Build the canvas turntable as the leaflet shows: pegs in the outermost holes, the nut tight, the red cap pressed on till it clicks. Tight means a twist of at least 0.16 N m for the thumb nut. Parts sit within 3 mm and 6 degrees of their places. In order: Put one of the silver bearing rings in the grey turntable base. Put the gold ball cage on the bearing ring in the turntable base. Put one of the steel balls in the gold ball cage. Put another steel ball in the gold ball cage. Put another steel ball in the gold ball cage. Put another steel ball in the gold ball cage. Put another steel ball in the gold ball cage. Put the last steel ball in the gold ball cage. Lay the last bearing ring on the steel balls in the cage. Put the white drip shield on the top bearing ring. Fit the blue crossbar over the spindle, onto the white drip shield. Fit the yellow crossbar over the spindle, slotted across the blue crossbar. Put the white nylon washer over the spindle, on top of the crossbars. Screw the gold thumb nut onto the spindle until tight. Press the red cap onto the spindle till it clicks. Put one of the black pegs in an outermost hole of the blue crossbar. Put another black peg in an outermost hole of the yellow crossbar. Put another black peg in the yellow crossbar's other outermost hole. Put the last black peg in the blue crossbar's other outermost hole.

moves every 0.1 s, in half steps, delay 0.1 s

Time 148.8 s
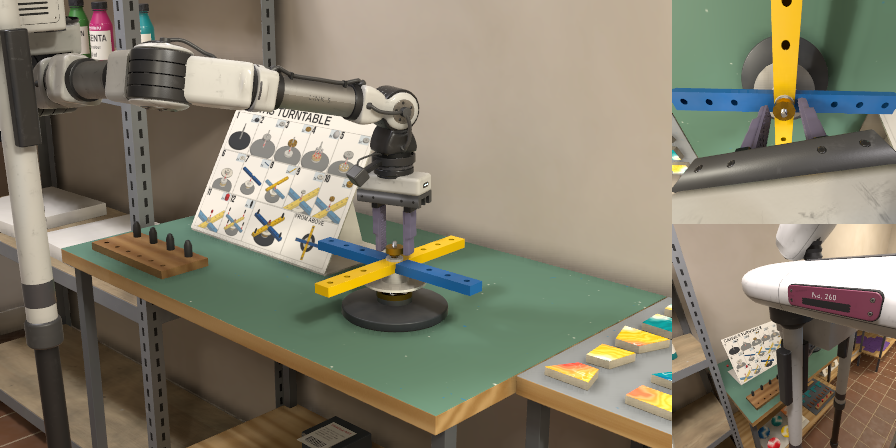C516 R522621622500600500405500532039e439545592

R501500501499372499500e501508499
R500500500499372499500
R500500500497374500500e497508497
R500500500497374500500
R500500500497374500500e499504499
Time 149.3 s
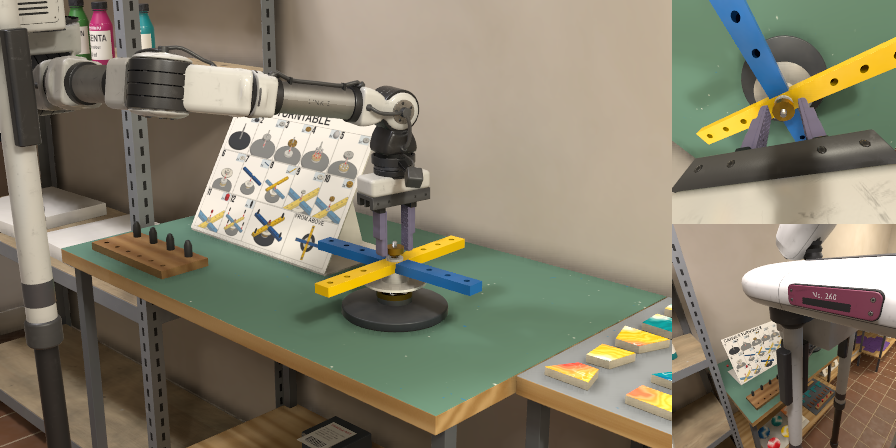C516 R523621622501600500428500431039e439548591

R500502500500400500500
R500500500500446500500
hold
hold
hold
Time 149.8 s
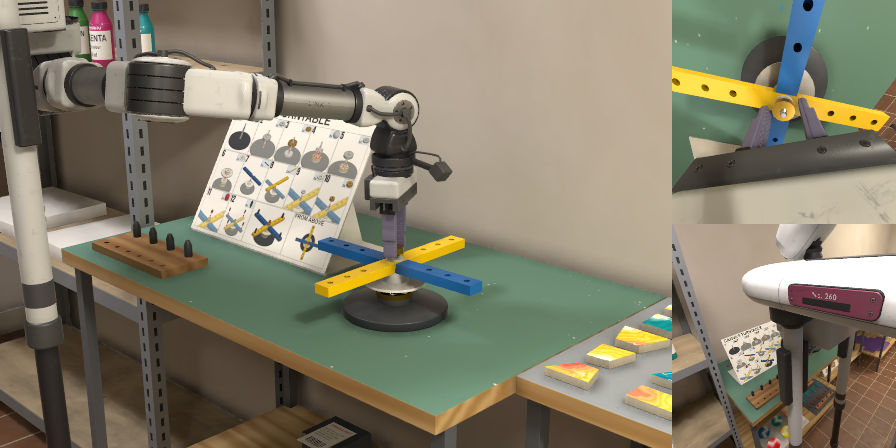C516 R522621622501600500466500406039e438549591

hold
hold
R500502500
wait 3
R501500501500500500477
hold
hold
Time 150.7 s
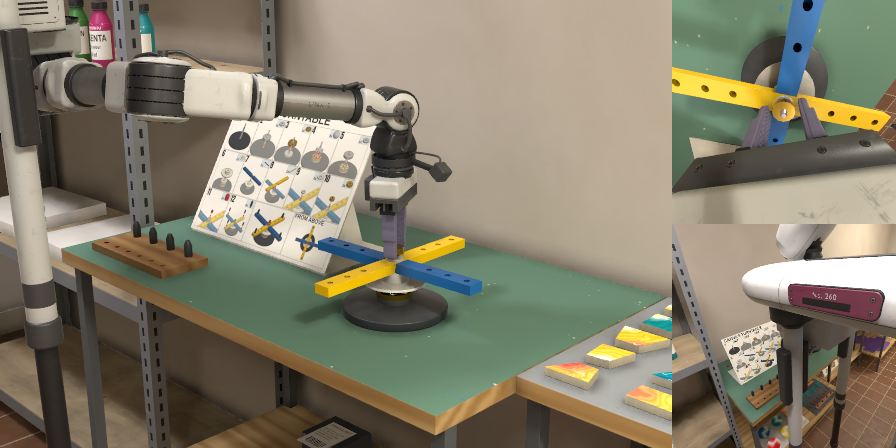C516 R523622622501600500466500406031e439549591

hold
R500500500500508500500
R500500500500548500500
R500500500501594501500e499490501
R500500500503620500500
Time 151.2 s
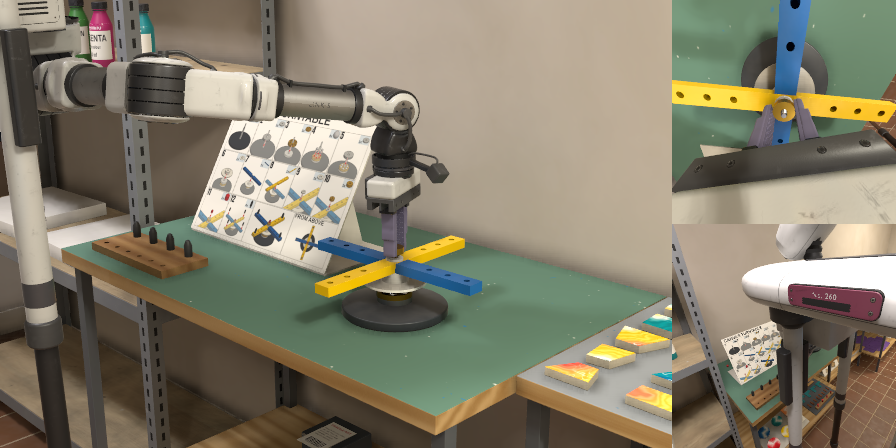C516 R523622622501600500447500415028e439549591

R500500500503626500500e499484501
R500500500503626500500
R500500500503626500500
R500500500503626500500e499488501
R500500500501626499500
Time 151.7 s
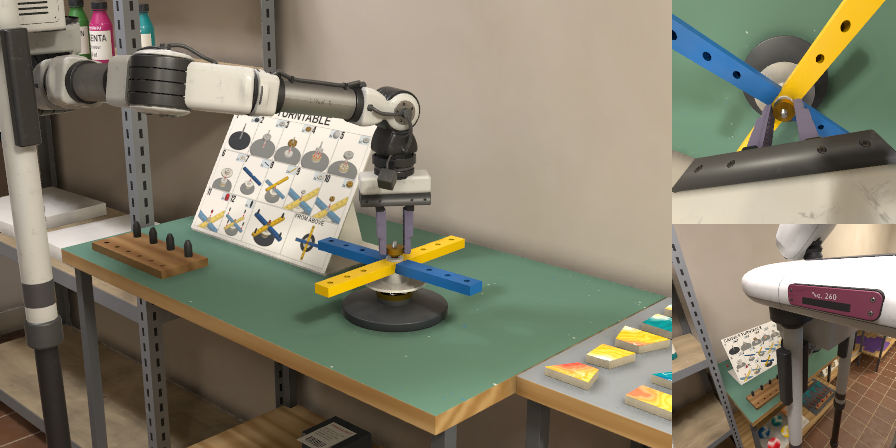C516 R522622622500600500402500517028e439546592

R500500500501626499500
R500500500501626499500e499488501
R500500500501628499500
R500500500501628499500e502484504
R500500500501626499500e502484504
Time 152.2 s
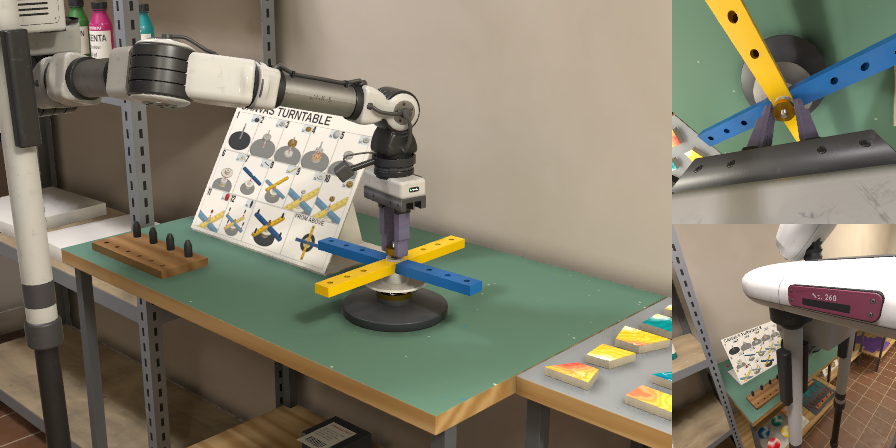C516 R522622622500600499470501595028e439543593

R500500500503626497500
R500500500504626498500e502482504
R500500500503626500500
R501500499503626500500e503480508
R501500499503628500500
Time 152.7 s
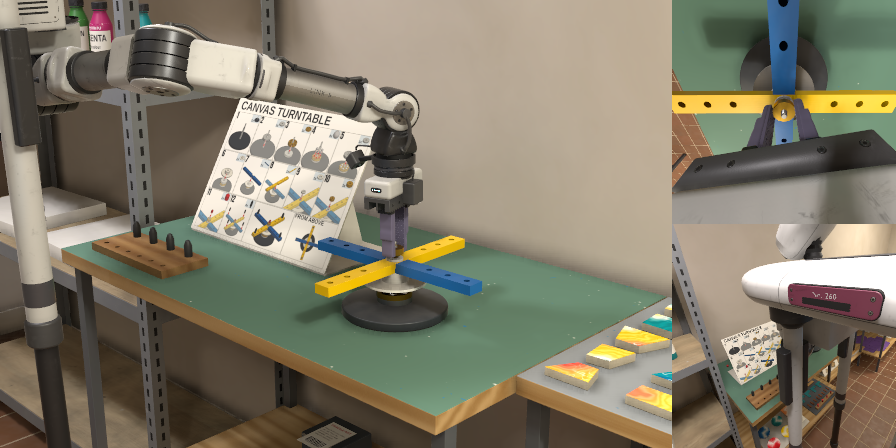C516 R522622622500600499570500571028e440538594

R501500499503628500500e502484507
R501500499503626497500
R501500499501626499500e500478508
R501500499501626499500
R501500499501628499500e502474513
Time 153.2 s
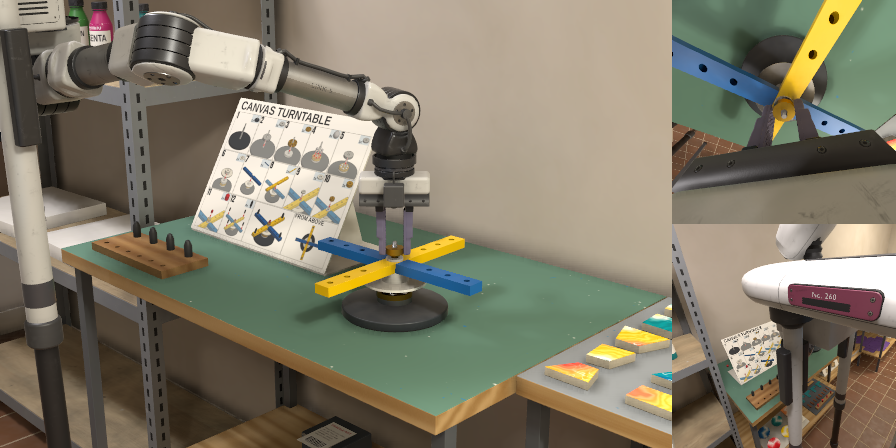C516 R522622622500600500595500470028e441534597

R501500499501620499500
R501498499501578499500
R501498499501532499500
hold
hold
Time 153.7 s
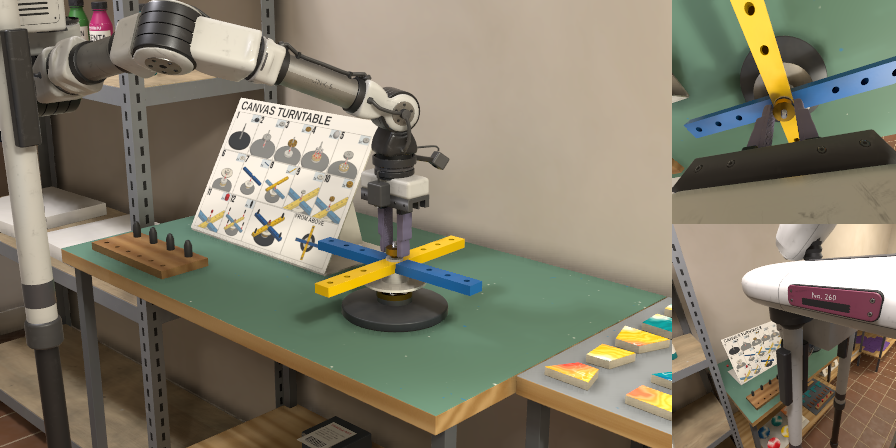C516 R522622622500600500564500423028e441532598

R500498500499500499514
R500498500499500499511
hold
hold
R500500500500490500500
R500502500500450500500e498506496
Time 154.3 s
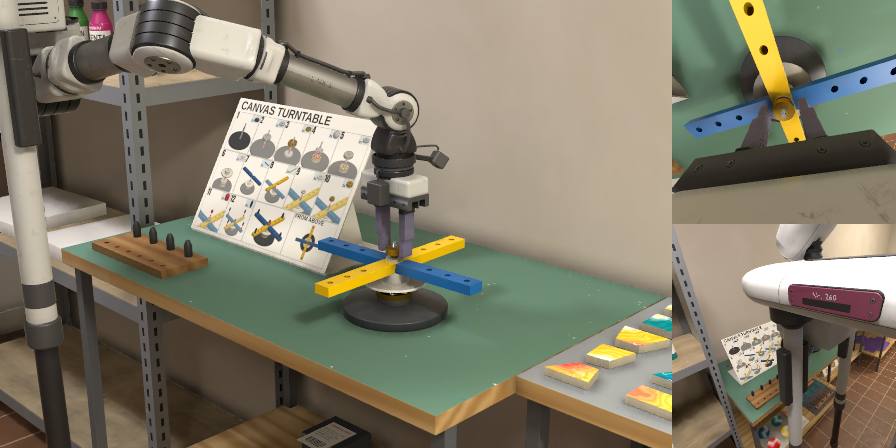C516 R522622622501600500564499423039e441531598

R500502500500406500500
R500500500497380500500e497520489
R499500499497376500500
R500500500497374500500e495516490
R500502500499374501500
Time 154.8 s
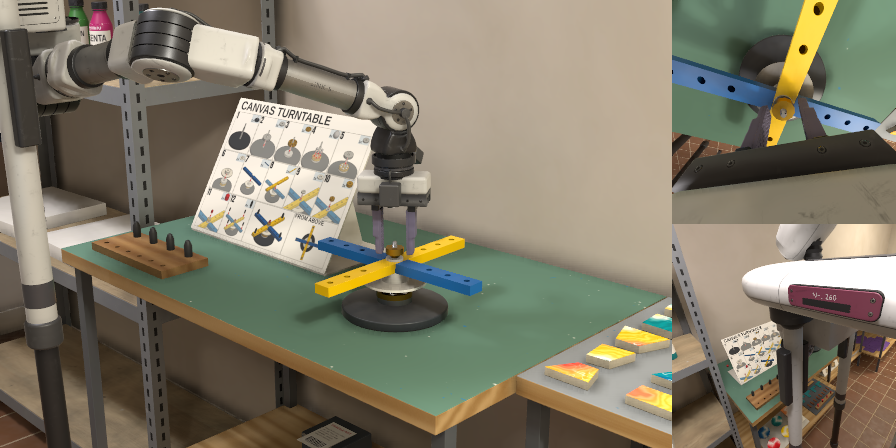C516 R522622622501600500600499498039e440536595

R500500500499374501500e498518493
R500502500499374501500
R500500500497374500500e497512495
R500500500499374499500
R500500500497374500500e497514495
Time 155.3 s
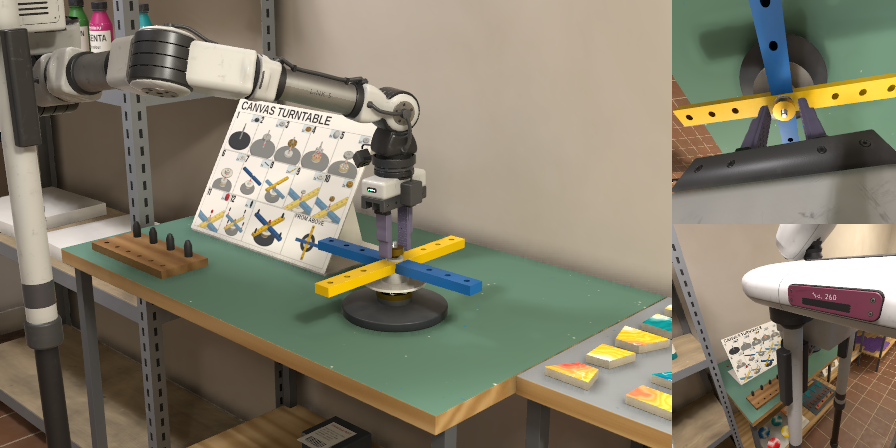C516 R522622622501600500548500588039e440540593

R500500500499374501500
R501500501499374501500e501512499
R500500500499374501500
R500500500497372500500e497506497
R500502500499372499500
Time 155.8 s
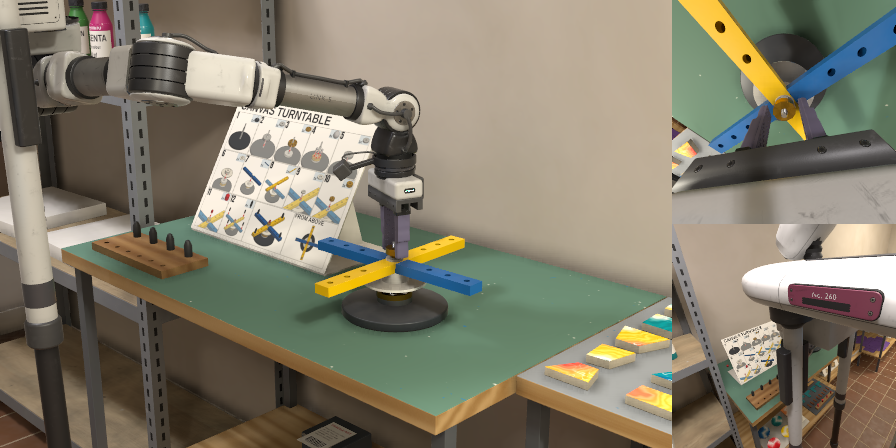C516 R522622622500600500445500583039e439544592

R500500500499374499500e498510496
R499500501497374500500
R500498500497374500500e497508497
R500502500499374501500
R500500500499374501500e499508499
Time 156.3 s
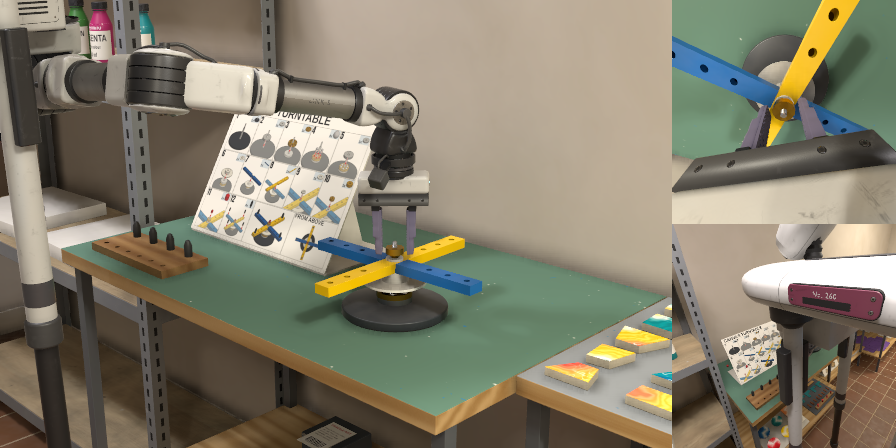C516 R522622622501600500401501489039e439547592

R500500500499374499500
R500498500499374499500e497502497
R500502500497382500500
R501500501499422501500
R501502501500466500500
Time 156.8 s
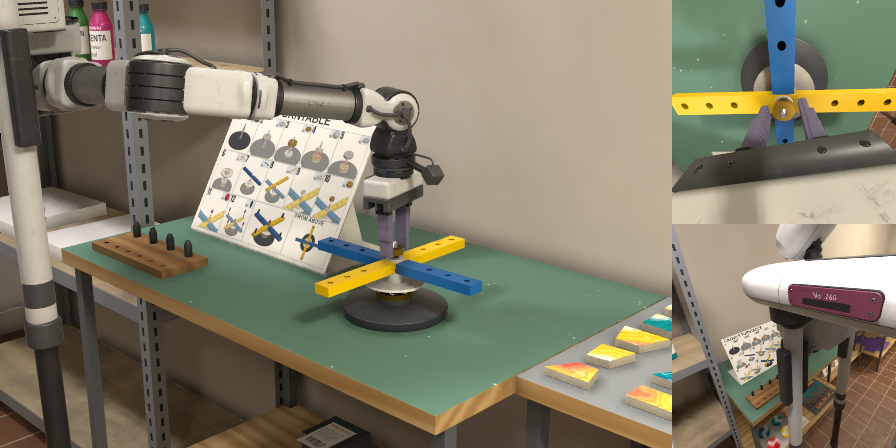C516 R522622622501600500460500408039e439549591

R500500500
hold
hold
R500500500500502500477
hold
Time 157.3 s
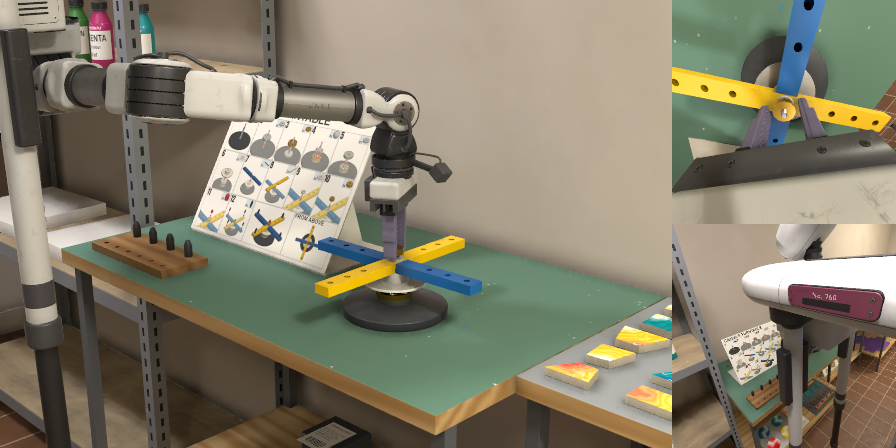C516 R522622622501600500466500406039e439550591

R500500500500500500500
hold
hold
hold
R500500500500526500500
R500500500500572500500e503492503
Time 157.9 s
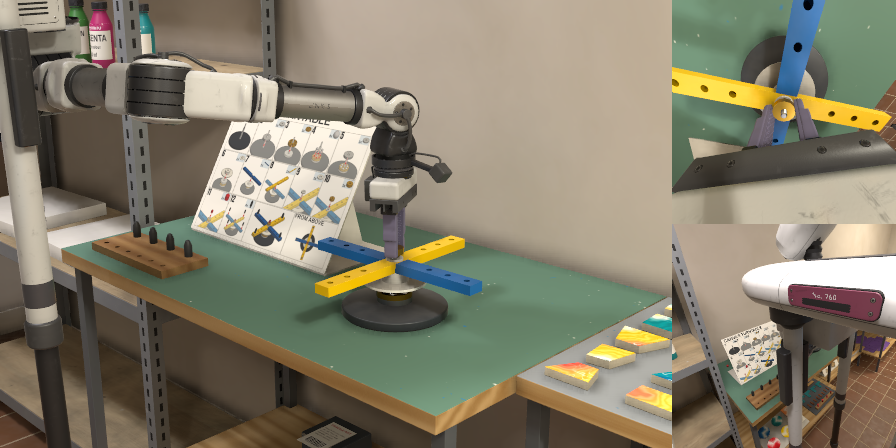C516 R522622622501600500465500406028e439550591

R500500500503610500500e499484501
R500500500503624500500
R500500500503626500500
R500500500503626500500e501492501
R500500500503628500500
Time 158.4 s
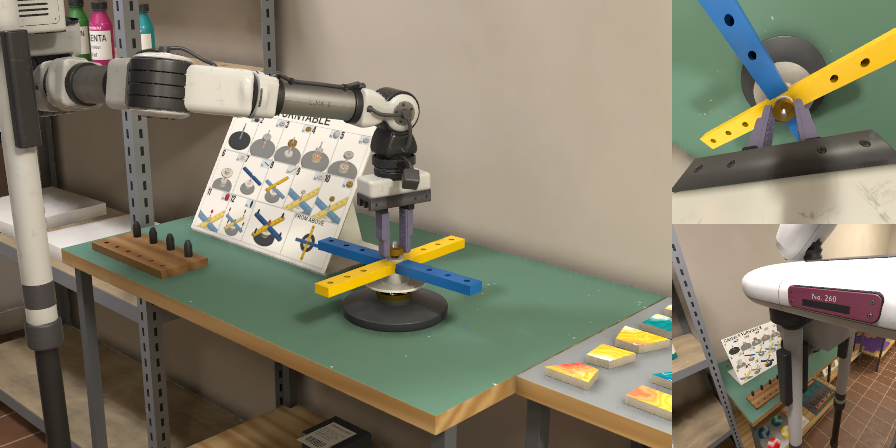C516 R522622622500600500403500474028e439547592

R500500500501628499500e499484501
R500500500501626499500
R500500500503626500500e500486503
R500500500503626500500
R500500500501628499500e500486503
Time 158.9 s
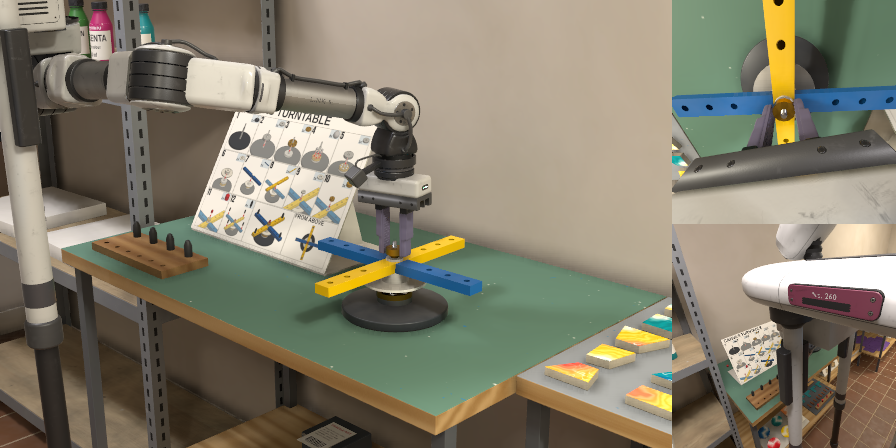C516 R522622622500600500433500574028e439544593

R500500500501628499500e500486503
R500500500503626500500e499480504
R500500500503626500500
R500500500503626500500e499482504
R500500500504626498500
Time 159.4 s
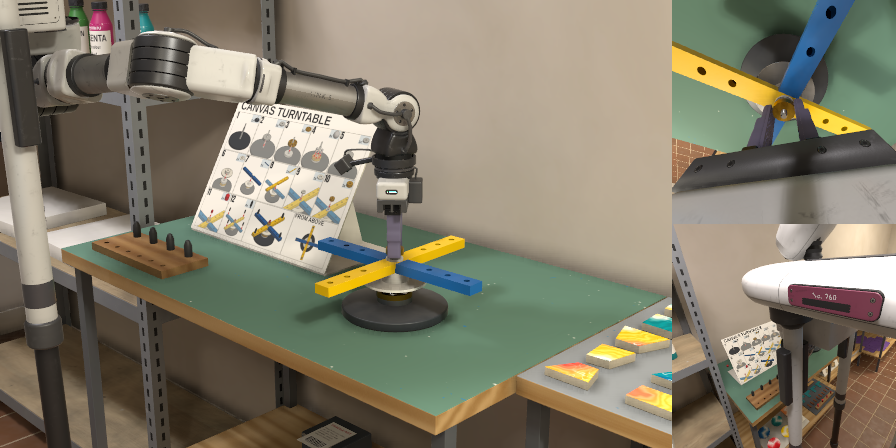C516 R522622622500600499535501594028e440540594

R500500500503626497500e499480504
R500498500501628499500
R500498500503628500500e502482507
R500498500504626498500
R500498500503626497500e502480507
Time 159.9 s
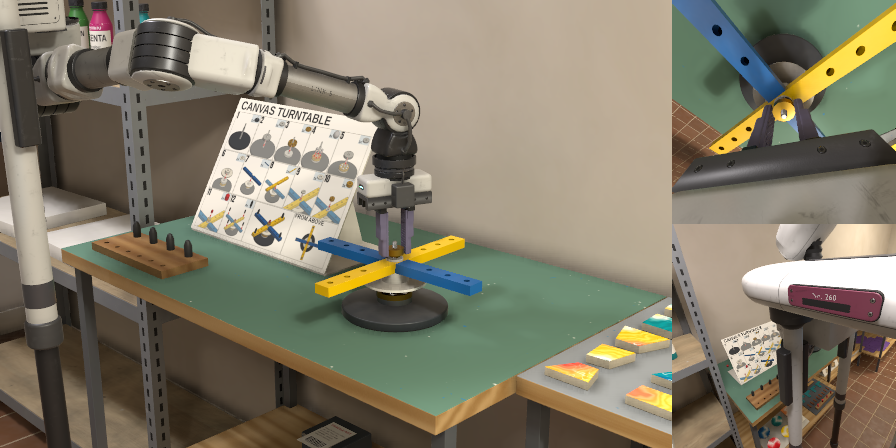C516 R522622622500600500599500512028e441536596

R500498500501626499500
R500498500501626499500e502472513
R500498500501600499500
R501498499501554499500
hold
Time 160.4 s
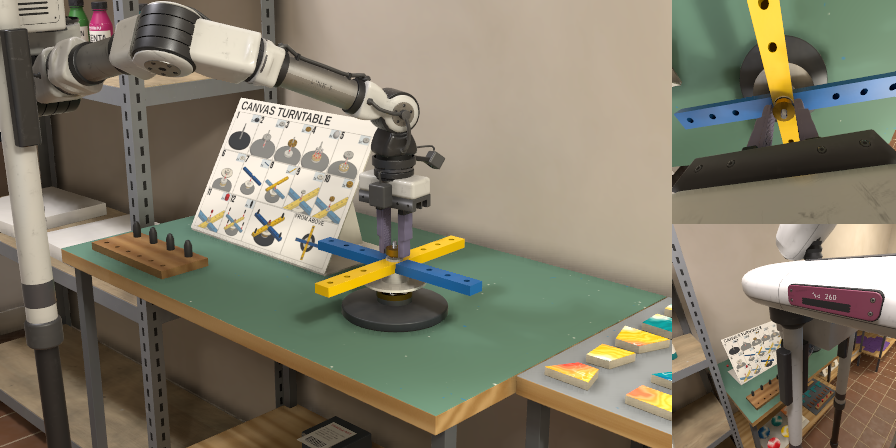C516 R522622622500600500566500425028e441532598

hold
hold
R500498500500500500515
R500498500500500500511
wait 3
R500500500
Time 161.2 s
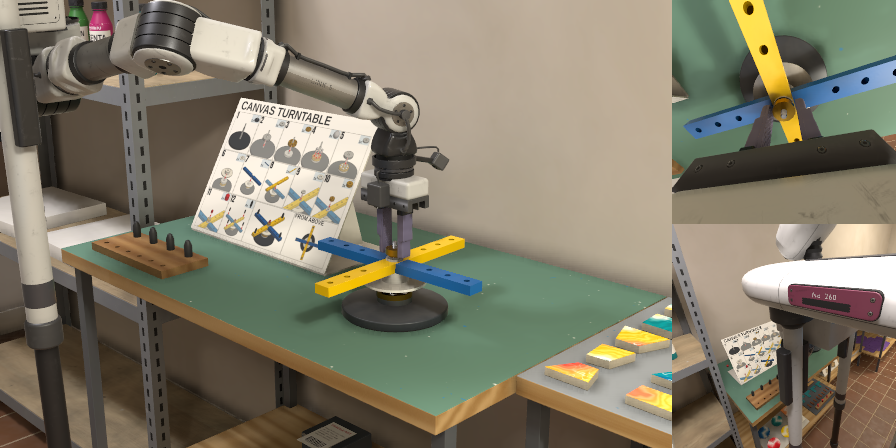C516 R522622622500600500564500423039e441532598

R500502500500476500500
R500502500499430499500e498510493
R500500500499392499500
R500500500497378500500e495516490
R500500500499376501500
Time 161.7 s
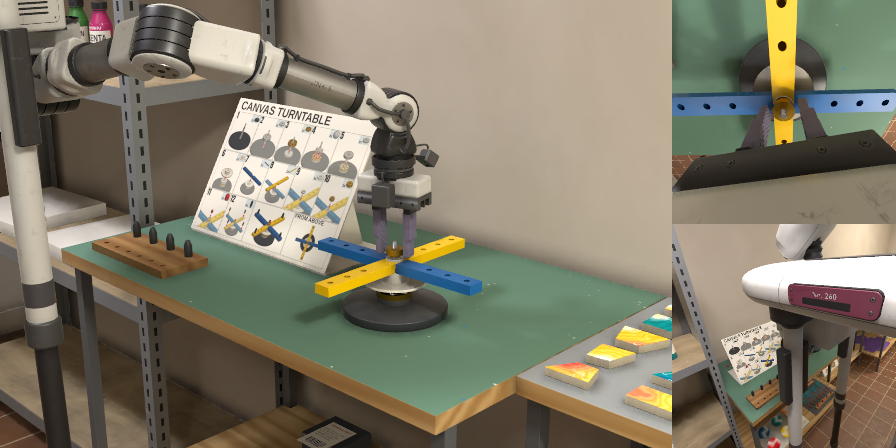C516 R523622622501600500593499465039e440535596

R500500500499376501500e497520492
R500500500499376501500
R500500500497376500500e498518493
R500502500497376500500e500516494
R500500500499376499500
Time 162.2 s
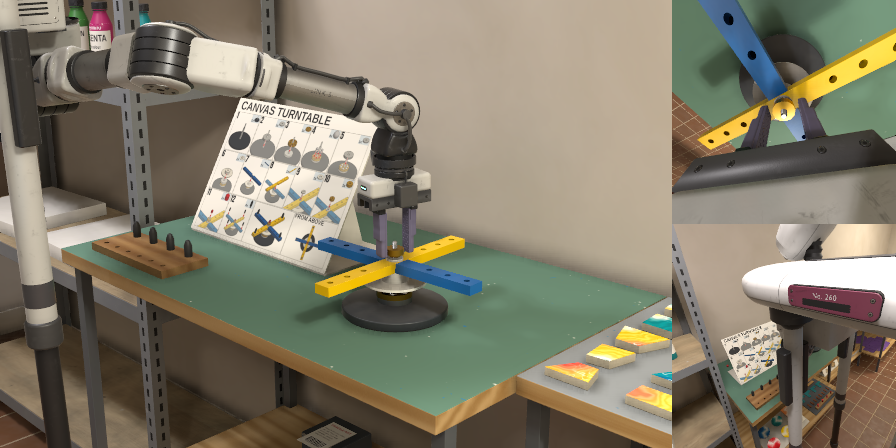C516 R523622622500600500576500565039e440539594

R499502501500376500500e498518493
R500500500499376501500
R500500500497376500500e500512497
R500500500497376500500
R500500500497376500500e497506497
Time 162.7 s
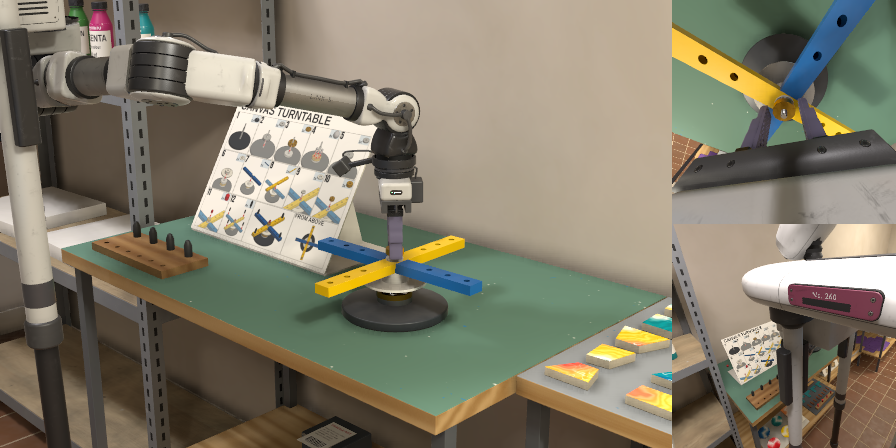C516 R523622622501600500479500598039e439544592

R500500500499376501500
R500500500500376500500e500510497
R500500500500376500500
R500500500499376499500e496506496
R500500500497376500500
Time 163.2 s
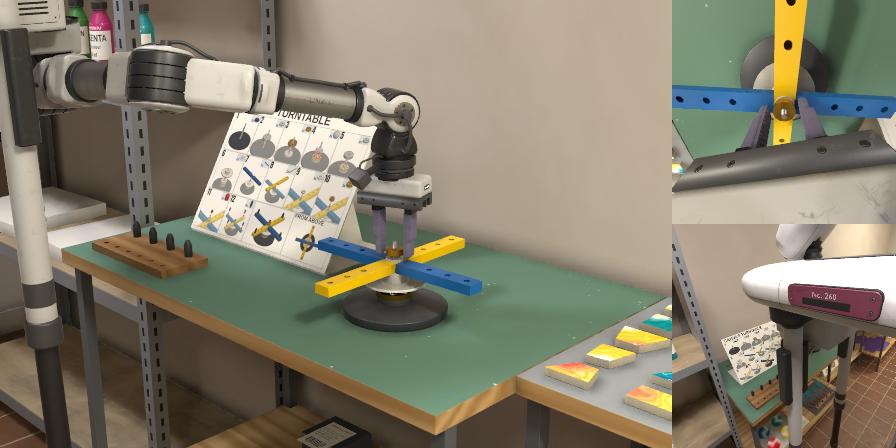C516 R522622622500600501404500529039e439547592

R500500500497376500500e499508499
R500500500497376500500
R500500500499402499500e501506499
R500500500500448500500
R500500500500484500500
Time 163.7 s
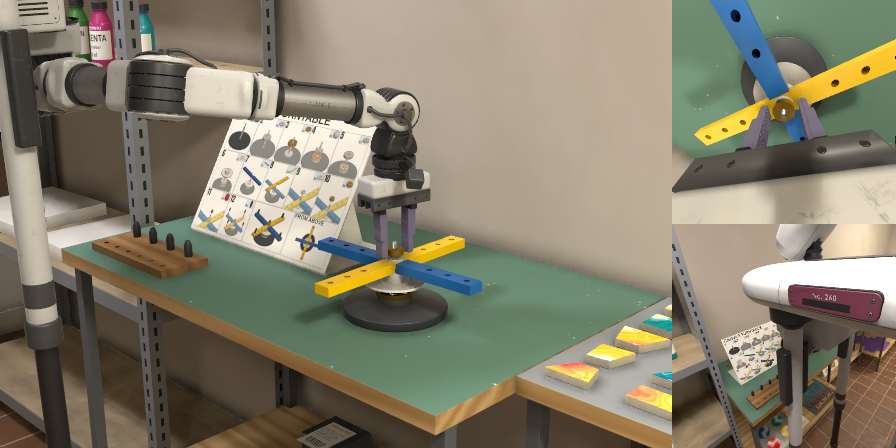C516 R523622622501600500421500438039e439548591

R499502501
hold
R500500500500500500477
hold
hold
hold
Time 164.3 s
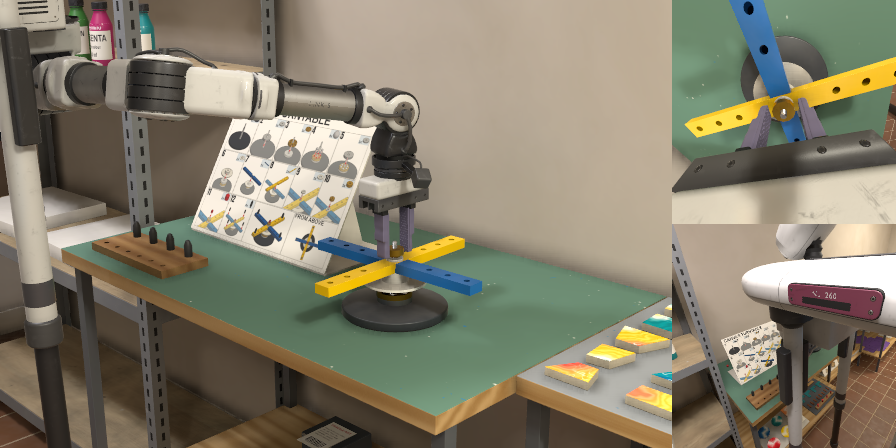C516 R522622622500600500423500436039e439548591

hold
hold
R500500500500508500500
R500500500500546500500
R500500500501586499500e501492501
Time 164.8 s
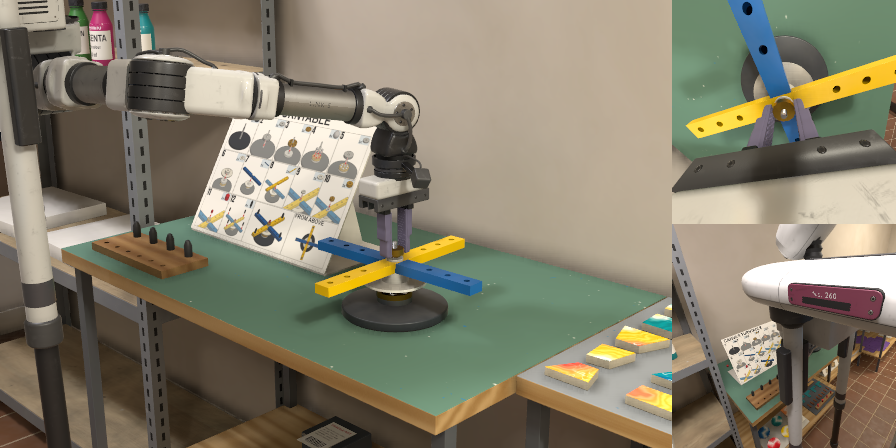C516 R522622622500600500417500445028e439548591

R500500500503610500500
R500500500503616500500e499488501
R500500500501618499500
R500500500501616499500e499486501
R500500500501616499500
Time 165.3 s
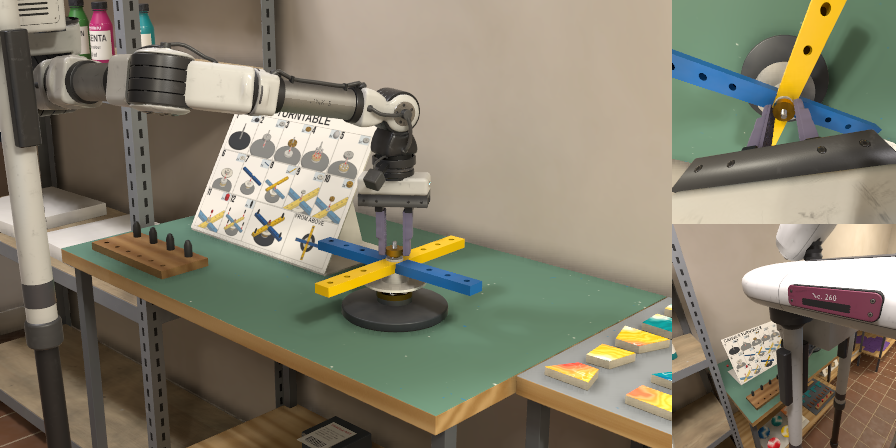C516 R522622622500600500404500529028e439546592

R500500500501616499500e499486501
R500500500503616500500
R500500500503616500500e500486503
R500500500501618499500
R500500500501618499500e502486504
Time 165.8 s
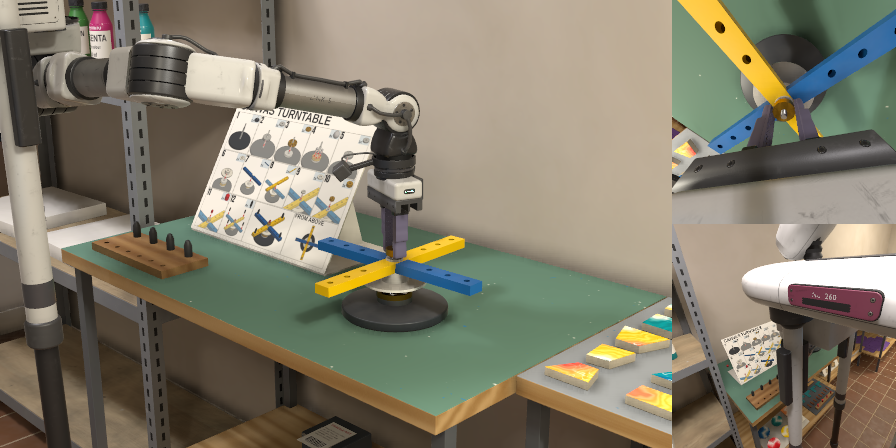C516 R522622622500600499483501599028e440543593

R500500500503616500500
R500500500503616500500e503486505
R500500500504616498500
R500500500503616497500e502482504
R500500500501616499500
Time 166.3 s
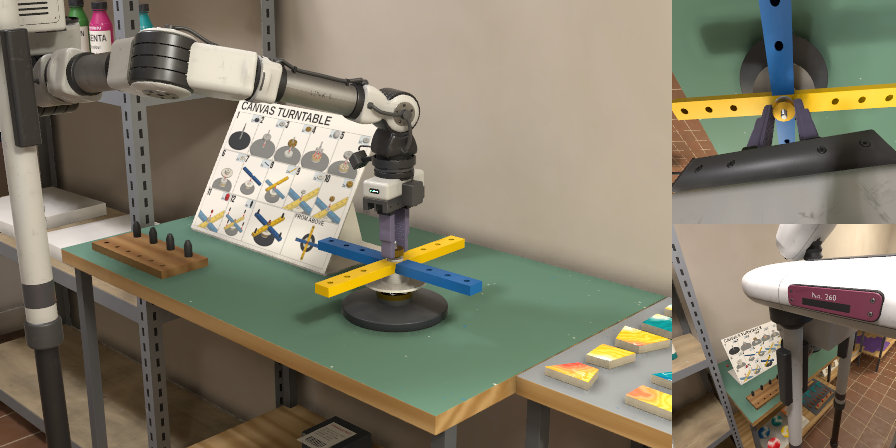C516 R522622622500600500574500567028e440540594

R500500500503618500500e503480508
R501500499501618499500
R501500499501610499500
R501500499501572499500
R500500500501532499500
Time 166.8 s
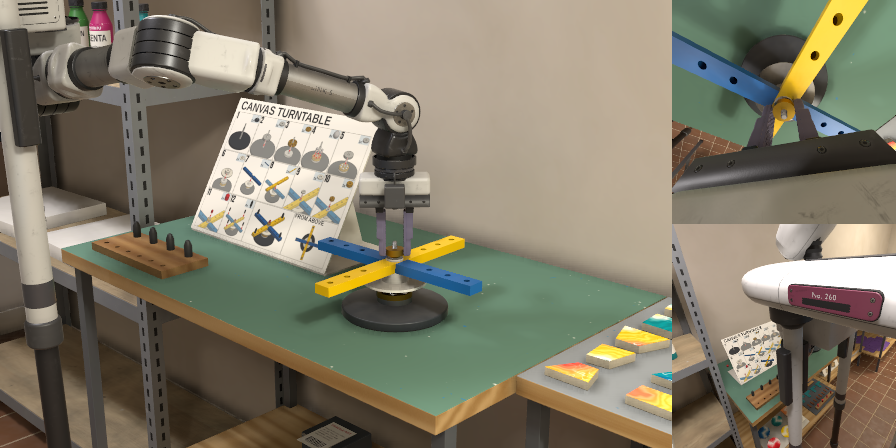C516 R522622622500600500599500485029e441536596

R500500500
hold
hold
R500500500500502500515
R500500500500502500512e500492503
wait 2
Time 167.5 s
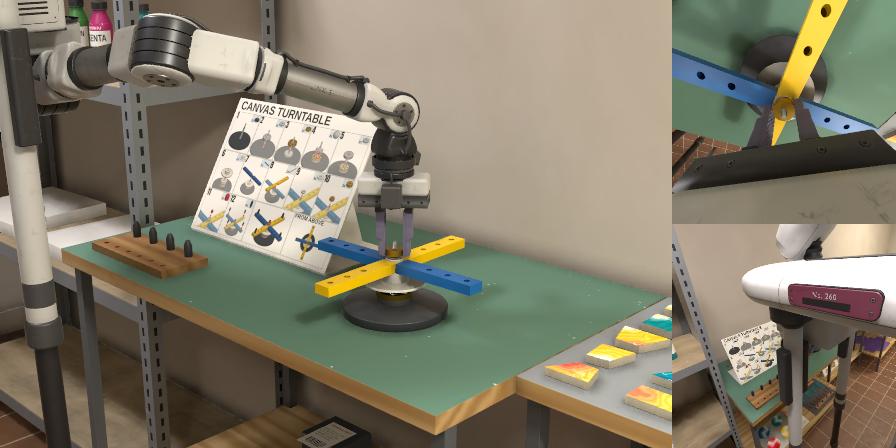C516 R522622622500600500598500482042e441535596

hold
hold
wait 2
R500472500
R499444504500498500491
R487424521499488499500
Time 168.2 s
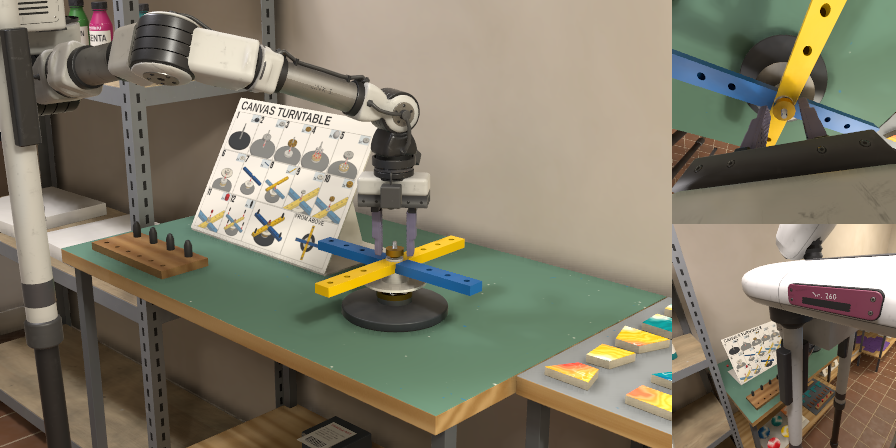C516 R522619622500600500598500481040e440533596

R473426543500474500500
R460426569500458500500e478472491
R448430588501446501500e481494485
R441432598500438500500e487500488
R439432601499436501500e495506493
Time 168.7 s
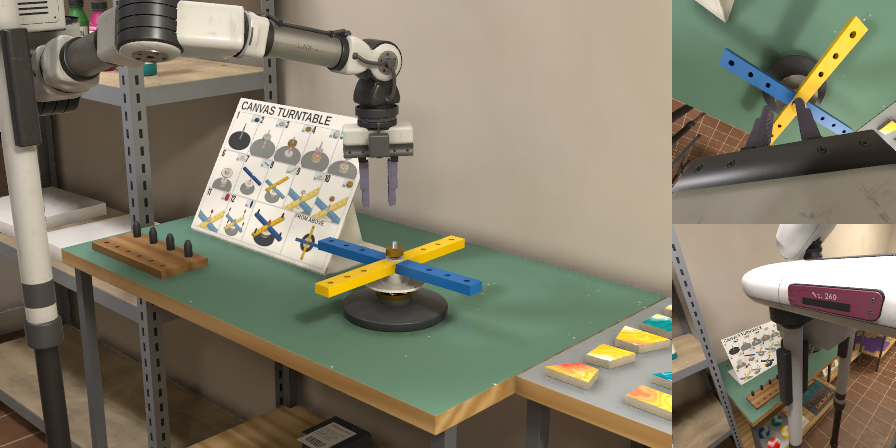C516 R513601637501600500599499513031e435527593

R440432602499438501500e504498504
R442436604500438503500e512494514
R446440608500440503500e525504523
R449444613500442500500e534508531
R454450617500446500500e541496545
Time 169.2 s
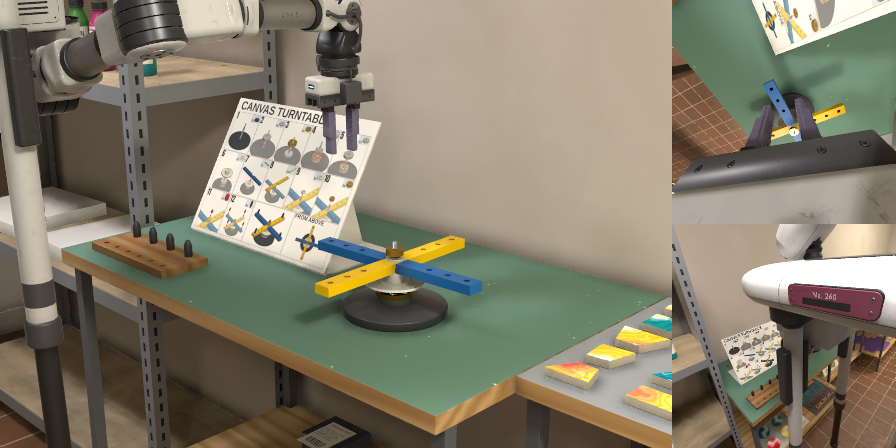C516 R499584662501600500579500562031e439527597

R457454620500448500500e544484559
R461460624500450503500e550484570
R467466626500454503500e552486579
R473472629500458500500e551486589
R474476630500460500500e549490595
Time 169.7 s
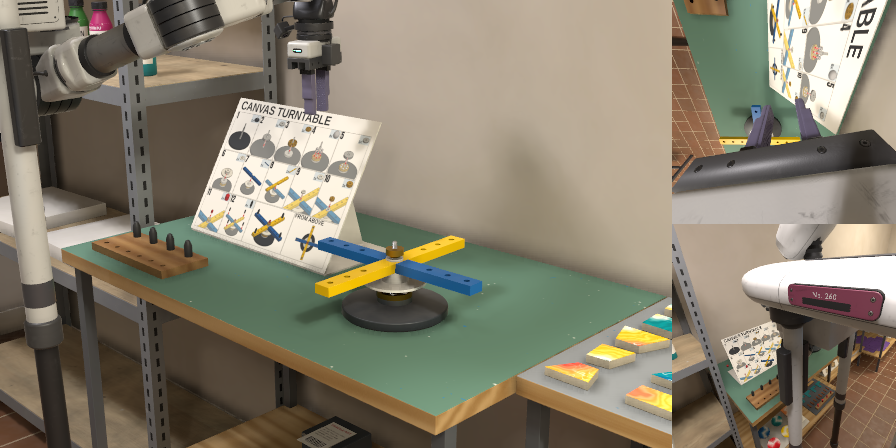C516 R489574693500600500545500589031e450523615

R477478633500462500500e547494604
R480482633500462500500e541496610
R483486633501464499500e534498614
R483486633501466499500e526498618
R483486633501466499500e519500622
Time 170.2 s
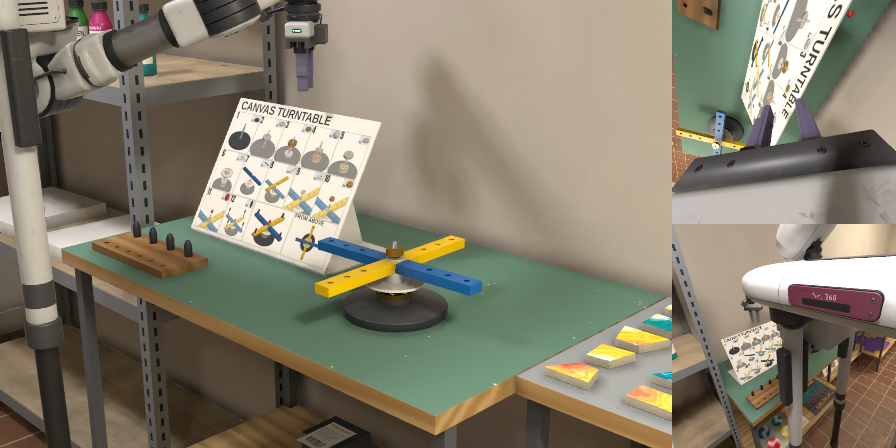C516 R484569726501600499514500599031e460522643

R483486633500464500500e511504625
R483488633500464500500e503506629
R483496633501466499500e494508629
R483516627503470500500e491520624
R485542616501472501500e488534613
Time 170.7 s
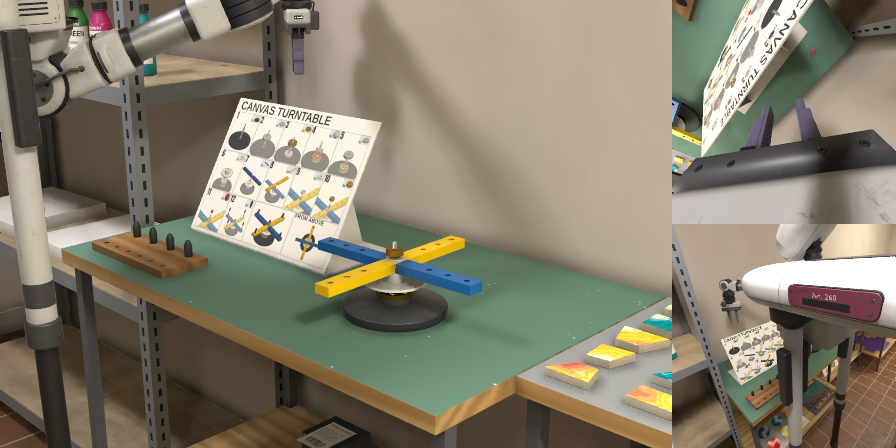C516 R479567759500600499484501599031e460524676

R488576594500478503500e491546588
R490600571500484500500
R493616547500492500500
R495622530500498503500e506562524
R494624519499500504500e505562515
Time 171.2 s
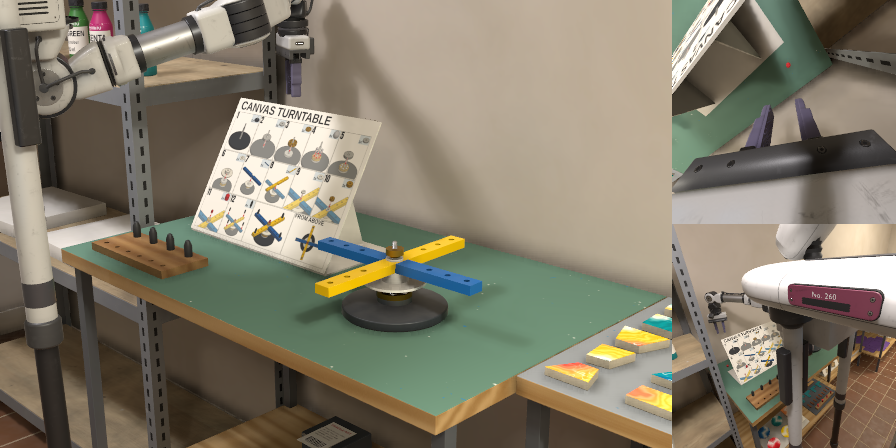C516 R476585778499600499469501595031e458535690

R491620513500500506500e505558512
R486614506499500507500
R485604502498500509500
R480596495498500511500
R478586491496500513500
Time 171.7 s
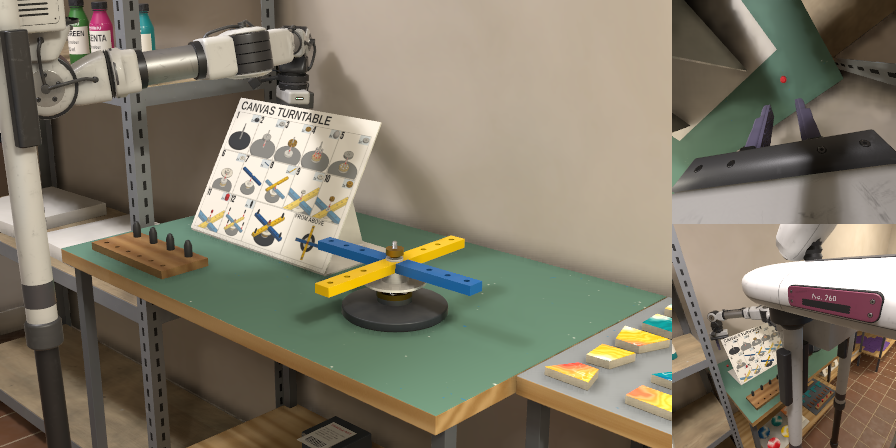C516 R472617781492600497469501595031e459553694

R482564490496502510500e500536500
R488540492499500507500e499518501
R496518496499500504500
hold
R500502500
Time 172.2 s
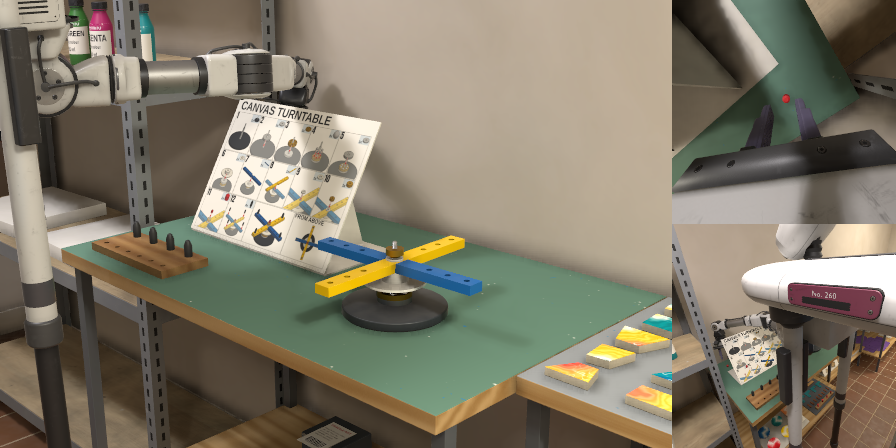C516 R469629779485599495470500595031e459558695

hold
hold
hold
Re500476503
Re496450507
Re491434513
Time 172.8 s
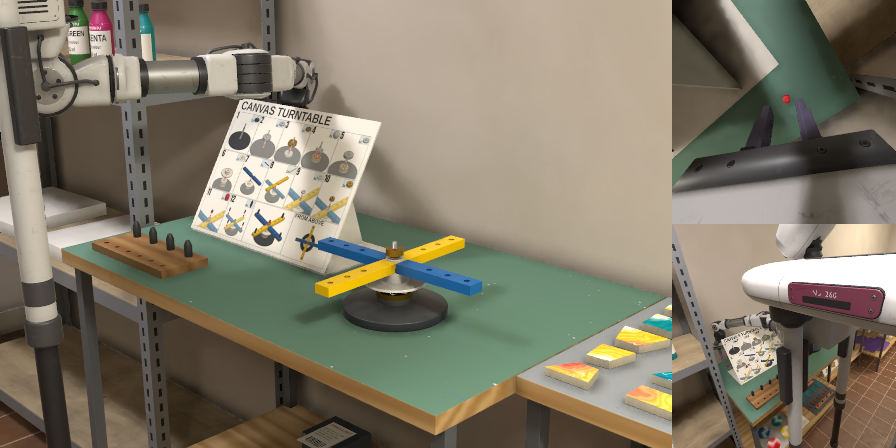C516 R469629779485599495470500595031e459554695

Re487436518
Re483440519
Re480442522
Re477448525
Re474452525
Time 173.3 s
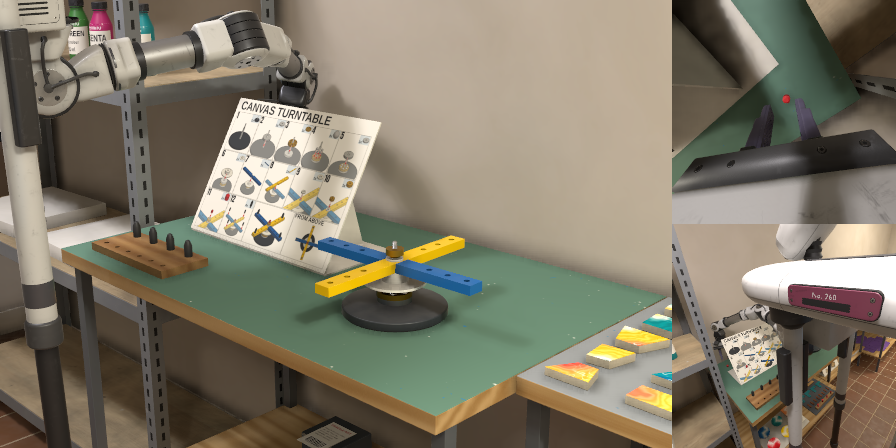C516 R469629779485599495470500595031e455542699

Re472454526
R500498500501500499500e472456528
R501498501e473464524
Re482480517
hold
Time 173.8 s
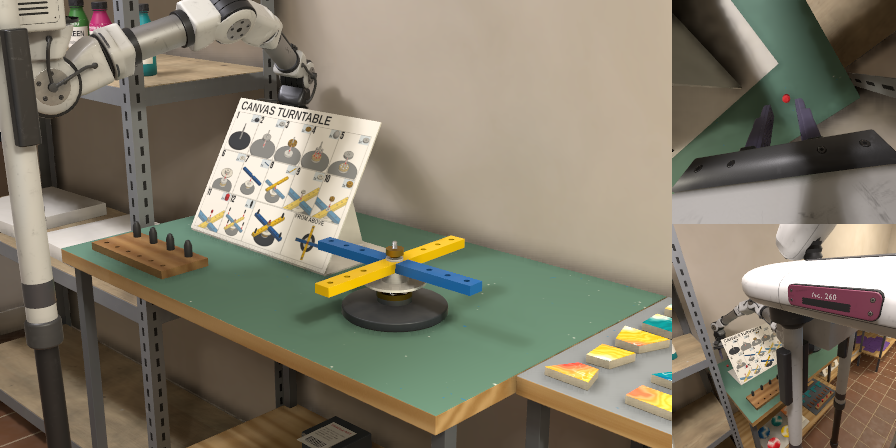C516 R469629779485599495470500595031e448530707

hold
hold
R501524499499500501500
R501550499e516548501
R501574501e521572500
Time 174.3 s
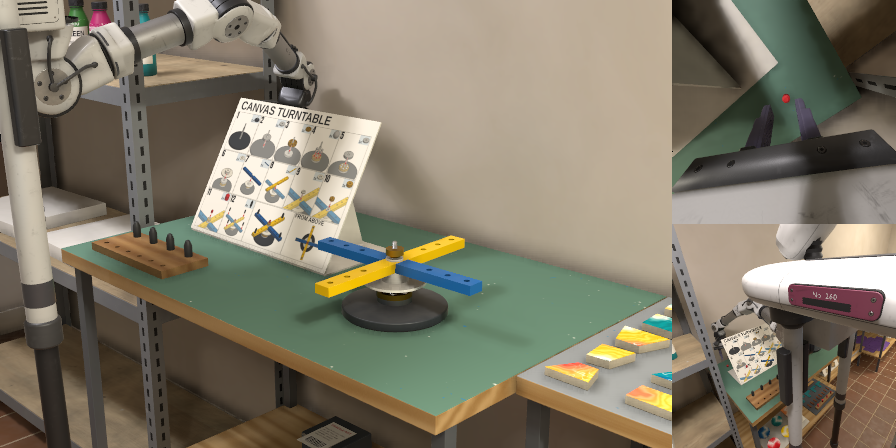C516 R469633779484599495470500595031e449534707

R504576504e520576496
R504562504e513564501
R501540501e507538498
R500518500e504518498
Re503506497
